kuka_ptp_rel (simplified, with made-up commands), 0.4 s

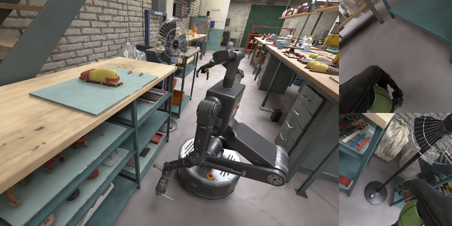R joints 124 87 -77 133 96 -98 47, 317 -325 764, 1 0 -100, 100 -1 1, 83, tips 15 -2 125, 24 96 125, 6 97 125, -10 40 66, -22 39 60. L joints -7 11 -6 52 -29 -57 132, 216 401 45, 9 0 -100, 25 -97 2, 5, tips 15 -34 124, 16 -63 125, 7 -44 67, -10 -40 59, -21 -40 54. Torso joints 15. Base. Camera -181 959 1178, 46 -72 -52, -82 -57 7

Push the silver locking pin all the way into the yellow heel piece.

R: GRIP(83.8)
L: PTP_REL {A1 -3.92, A2 0.63, A3 1.08, A4 8.93, A5 1.67, A6 -4.28, A7 -3.15}
L: GRIP(0.0)
L: SET_middle({middle_x 0.0, middle_y 0.0, middle_z -1.6})
L: SET_ring({ring_x 0.1, ring_y -0.9, ring_z -1.3})
L: SET_little({little_x -0.5, little_y -1.2, little_z -2.3})
